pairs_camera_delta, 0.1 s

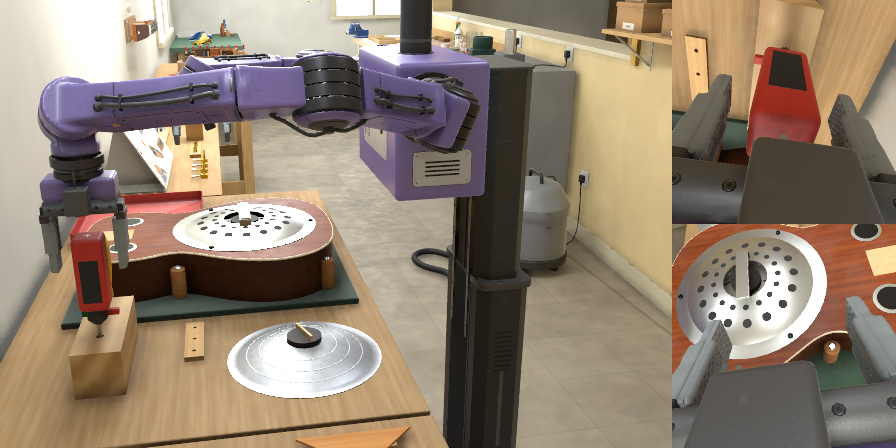R -284 -188 1543, 15 75 -65, -99 7 -15, 94. L -346 50 1025, 1 95 32, -99 6 -15, 80. Base. Camera 552, -2 -95 -32

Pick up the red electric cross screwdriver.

R: position x=+0 y=+0 z=+0 | L: position x=+0 y=+4 z=+1 rotation rx=+0.0 ry=+0.0 rz=+0.1 | base forward=+0 left=+0 turn_left=+0.0
